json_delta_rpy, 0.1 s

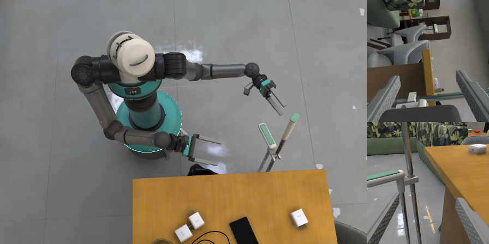R 350 334 811, 22 94 -25, 97 -24 -8, 80. L 149 632 763, 88 48 3, -3 -2 100, 80. Camera 850 248 2473, -36 -3 -93, 4 100 -4

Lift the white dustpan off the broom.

{"left": {"position": {"x": 4.2, "y": -16.6, "z": -4.4}, "rotation": {"roll": -0.3, "pitch": 0.5, "yaw": -4.4}}}
